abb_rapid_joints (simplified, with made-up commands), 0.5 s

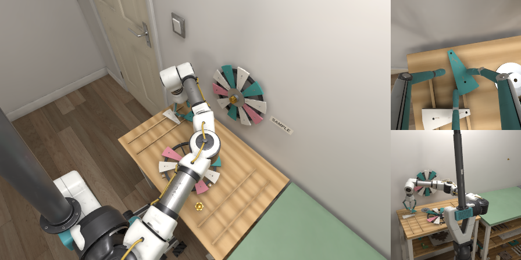R joints 108 -8 -88 54 -104 89 14, 689 197 27, 29 -6 -96, -65 -75 -15, 57, tips 0 -35 199, 30 17 199, -30 17 199. Torso joints 184. Camera 223 -313 867, 40 39 -83, 71 -71 1
MoveAbsJ [107.6,-8.2,-87.9,53.7,-103.8,88.9,13.9], v10, fine, tool0;
g_MoveTo 57.1;
Set_thumb [0.0,-35.0,199.2];
Set_index [30.4,17.3,199.4];
Set_middle [-30.4,17.3,199.3];
Set_torso [183.7];

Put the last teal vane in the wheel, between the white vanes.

MoveAbsJ [105.9,-0.9,-82.1,56.6,-96.3,88.2,-3.5], v60, fine, tool0;
Set_thumb [0.0,-35.1,199.2];
Set_index [30.4,16.8,199.4];
Set_middle [-30.9,17.0,199.3];
